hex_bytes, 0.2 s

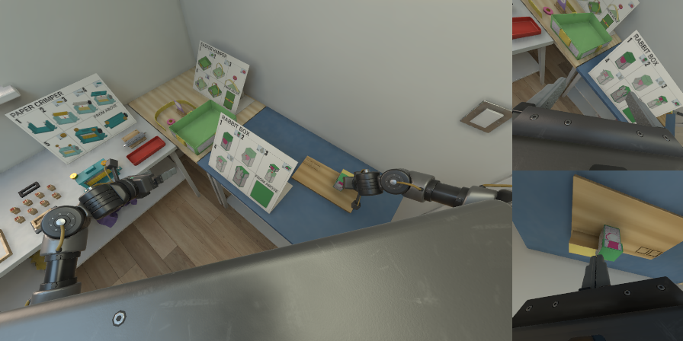R 418 741 386, 24 86 46, -97 19 15, 0. L -348 602 356, 31 56 77, 93 -35 -12, 110. Camera 1626, 0 85 52, 100 0 0

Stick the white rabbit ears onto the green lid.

7ED8747DC715939414FF8800800800800800800000
